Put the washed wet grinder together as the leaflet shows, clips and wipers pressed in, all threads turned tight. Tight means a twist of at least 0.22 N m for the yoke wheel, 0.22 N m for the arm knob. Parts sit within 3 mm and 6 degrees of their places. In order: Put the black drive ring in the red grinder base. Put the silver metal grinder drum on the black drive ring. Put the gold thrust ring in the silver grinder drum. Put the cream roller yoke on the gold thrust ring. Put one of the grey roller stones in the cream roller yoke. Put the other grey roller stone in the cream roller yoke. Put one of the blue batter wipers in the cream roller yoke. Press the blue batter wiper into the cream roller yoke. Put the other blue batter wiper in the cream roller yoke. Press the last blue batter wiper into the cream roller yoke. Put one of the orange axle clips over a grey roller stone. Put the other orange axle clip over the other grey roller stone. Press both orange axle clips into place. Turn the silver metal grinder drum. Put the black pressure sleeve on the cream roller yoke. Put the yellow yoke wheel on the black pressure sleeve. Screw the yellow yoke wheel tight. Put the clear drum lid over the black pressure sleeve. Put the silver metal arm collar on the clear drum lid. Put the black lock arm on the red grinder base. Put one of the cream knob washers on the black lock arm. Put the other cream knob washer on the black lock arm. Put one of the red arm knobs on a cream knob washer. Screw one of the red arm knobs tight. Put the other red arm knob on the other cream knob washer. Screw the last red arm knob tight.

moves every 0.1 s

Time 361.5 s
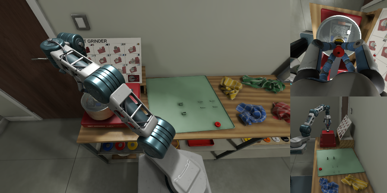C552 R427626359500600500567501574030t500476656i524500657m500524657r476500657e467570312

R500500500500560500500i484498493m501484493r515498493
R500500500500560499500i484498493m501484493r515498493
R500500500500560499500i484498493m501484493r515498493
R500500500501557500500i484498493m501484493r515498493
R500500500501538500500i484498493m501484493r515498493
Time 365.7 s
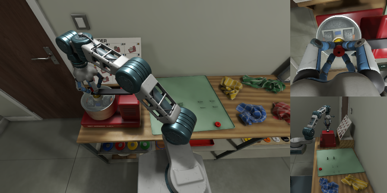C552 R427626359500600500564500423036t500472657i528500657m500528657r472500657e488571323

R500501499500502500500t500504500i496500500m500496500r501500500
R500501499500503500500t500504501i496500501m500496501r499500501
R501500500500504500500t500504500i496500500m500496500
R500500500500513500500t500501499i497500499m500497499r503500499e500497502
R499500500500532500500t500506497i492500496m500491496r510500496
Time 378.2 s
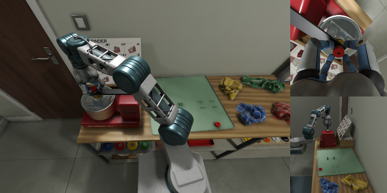C552 R427627359500600500400500502047t500467658i533500658m500533657r467500658e488568321

R501499501500440500500
R501501501500440500500
R499502499499439500500
R499501498499439500500
R501500501500440500500
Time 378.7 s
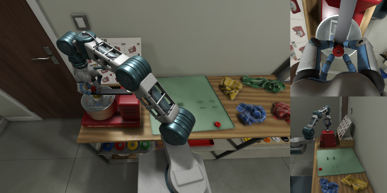C552 R427627358501600500453500412047t500467658i533500658m500533657r467500658e488571326

R502500501500440500500
R500500500499440500500
R500500500499440500500
R500500500500444500500t500506500i494500500m500495501r506500500
R501500500500465500500i489500500m500490501
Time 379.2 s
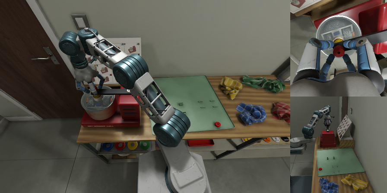C552 R427627359500600500555500417044t500469658i532500658m500532657r469500658e485571328

Rt500506500i495500500m500490500r506500500
R500500500500501500500t500506500i494500500m500494500r506500500
R500500500500504500500t500503499i496500498m500497498r504500498
R500500500500504500500t500505497i491500496m500492495r508500496
R500500500500507500500t500506496i489500495m500488494r511500495
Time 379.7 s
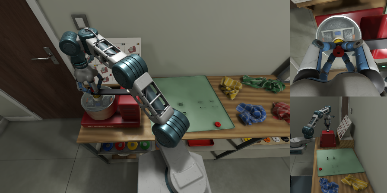C552 R427627359500600500562500421031t500475657i525500657m500525657r475500657e485571328

R500500500500526500500
R500499500500547500500
R500499500500557500500t500506497i488500495m500488495r511500495
R500499500500559500500t500508497i487500494m500486494r512500494
R500499500501560500500i485500493m500485493r514500493
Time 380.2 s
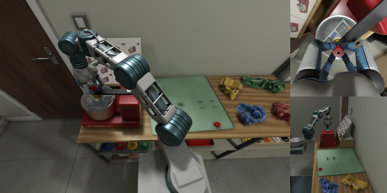C552 R427627358501600500489500401030t500475656i524500657m500524657r476500657e487570326

R500499500501560500500t500509497i484500493m500484493
R500499500500560501500r514500494
R500499500500559501500t500509496
R500499500500556500500e500496489
R500499500500553500500
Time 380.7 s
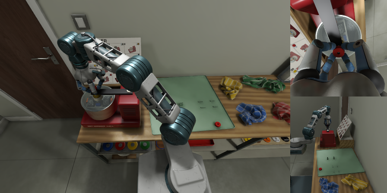C552 R427627358500600500408500462029t500476657i524500657m500524657r476500657e489569323

R500499500500554499500e496491491
R500499500500557499500
R500499500501559500500
R500499500501559500500e500497496
R500499500500559500500e500495498
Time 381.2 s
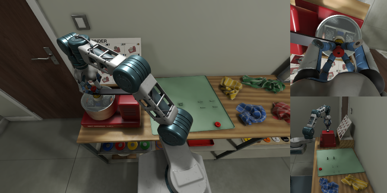C552 R427628359500600500420500560030t500476657i524500657m500524657r475500657e488567320

R500499500500560500500
R500499500500560500500
R500499500500560500500
R501499500500559501500e500495499
R500499500500560500500
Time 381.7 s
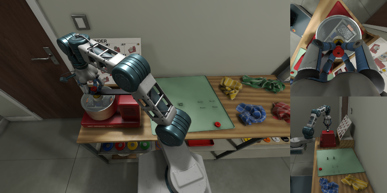C552 R427627359500600500515500599029t500476657i524500657m500524657r475500657e487565320

R500499500500560500500
R500499500500560500500i485501492r515501493
R500499500501560500500e500498497
R500499500501560500500i486501493m500486493r514501493
R500499500500560500500t500506498i489501496m500489496r510501496
